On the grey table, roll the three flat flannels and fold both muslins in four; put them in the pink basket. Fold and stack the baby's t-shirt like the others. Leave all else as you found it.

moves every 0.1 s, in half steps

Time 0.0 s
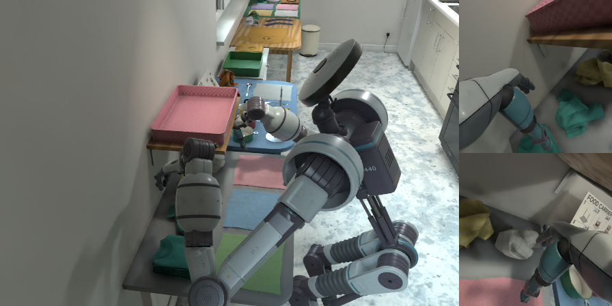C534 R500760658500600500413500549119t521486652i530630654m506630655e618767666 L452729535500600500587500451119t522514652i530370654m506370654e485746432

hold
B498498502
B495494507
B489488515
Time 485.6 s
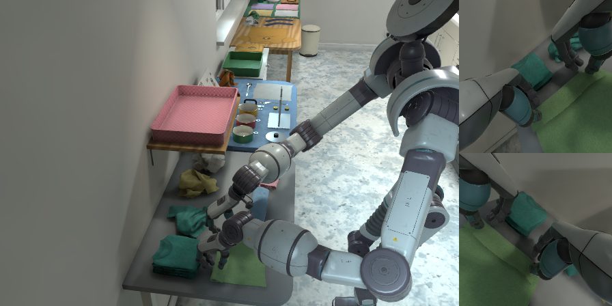C534 R491775527510600499401510496014t522541653i530575654m506575655e582724622 L486776489510600499595490469015t521460653i530424655m506424654e598702415

R492508499498502494500 L494510498500500494500
R494512498 L494510498
R498514500500500498500 L498516500
R500516502 L500520500
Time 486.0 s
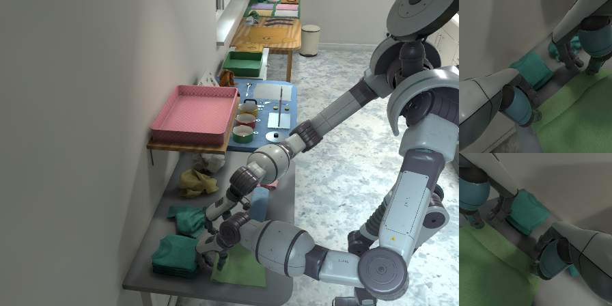C534 R491778527512599498401512496014t522541653i530575654m506575655e582724620 L485777488511599499595489469014t521460653i530424655m506425654e597702416

R498516502500500498500 L502524500500500496500
R496518500 L500526500m500499501
R496518498 L496518500
R500512500 L498514500
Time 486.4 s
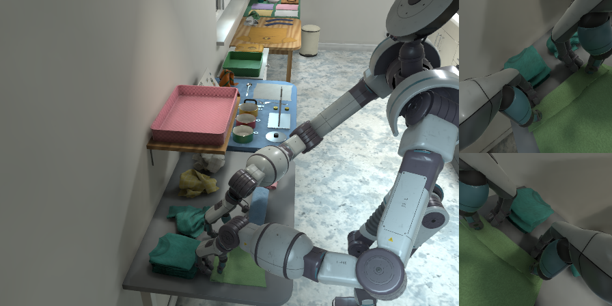C534 R490781527513599498401513497014t522541653i530575654m506575655e583725619 L485781488513599499594487469015t521460653i530424654m506425655e597704417

R502506500
L502504500
Lt500499500
hold
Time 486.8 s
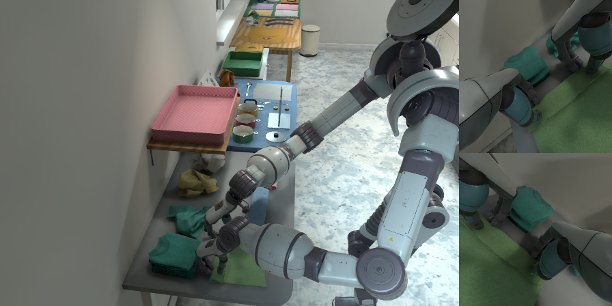C534 R490782527513599498401513497014t522541653i530575654m506575655e583725619 L485782488512599498594488469014t521459653i530425654m506425655e597704418

hold
Rt500501500m500498500 Lt500498500i500501500m500502500
Rt500504500i500496500m500495500 Lt500495500i500505500m500505500
Rm500495500 Lm500506500
Rt500504500i500496500m500494500 Lt500495500i500505500m500506500
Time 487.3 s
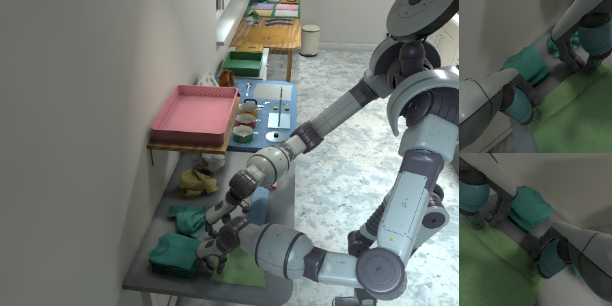C534 R490782527513599498401513497007t522544653i530572654m506571655e583725619 L485782488513599498594487469007t521457654i530429655m506430655e597704418

Rt500504500i500496500m500494500 Lt500494500i500505500m500506500
Rt500504500i500496500m500494500 Lt500493499i500505500m500506499
Rt500504500i500495500m500494499 Lt500492499i500506500m500507499
Rt500505500i500495500m500494499 Lt500492499i500507499m500506499
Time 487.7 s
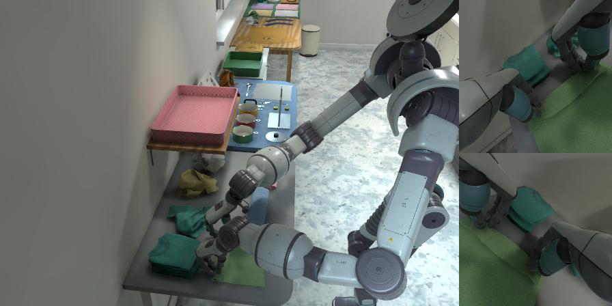C534 R490781527513599498401513497000t522547654i530568655m506564655e583725619 L485782488513599498594487469000t521454654i530433656m506435656e596704418

Rt500506500i500494500 Lt500497499m500503499
Rt500503499i500493499 Lt500491497i500506498m500504498
Rt500507498i500496498 Lt501487496i500508497m500505497
Rt500510497i500495498m500495498 Lt501486496
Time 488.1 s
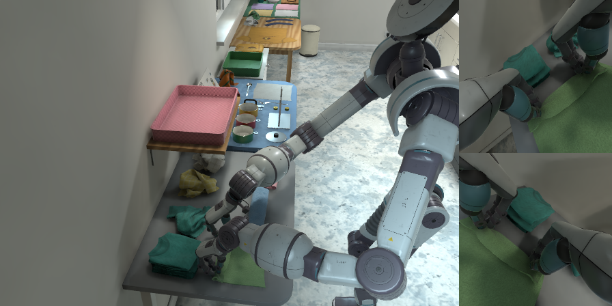C534 R490782527513599498401513497000t522548654i530563654m506563656e583725619 L485782488513599498594487469000t521453654i530436655m505436655e596704418

Rt500513496i500495498m500494497 Lm501505498
hold
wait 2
R504496500503500510500 L504498500501500510500
R508488499503500520500 L506492498501500520500
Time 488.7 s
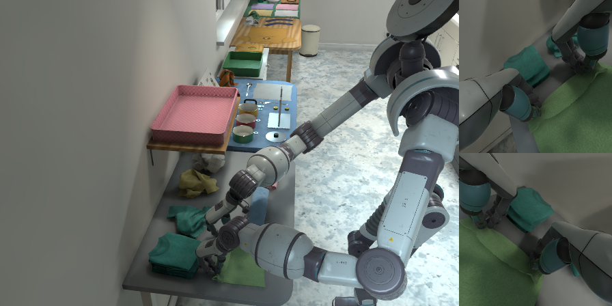C534 R490781527511599499401511497000t522549654i530562654m505563656e583725620 L485781488511599499595489469000t522453654i530435655m506437655e597704417

R510486499504500526500 L510486497504500526500
R510484499504500528500e516510523 L512484497504500528500
R512488497504500530500 L514488497504500530500
R516492497504500532500 L518492497504500534500
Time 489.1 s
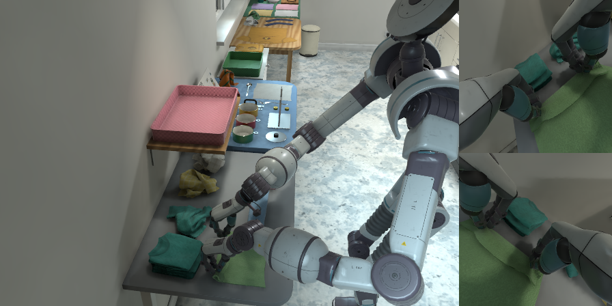C534 R492778527492600501400492497000t522550654i530562654m505563656e587728624 L486779488492600501595508469000t522452654i531435655m506437655e606704412

R520494499506500534500 L520490497504500536500
R520492497506500532500 L522490498504502534500e568520491
R514494497504500522500 L514494499504500522500e544514497
Le518506499
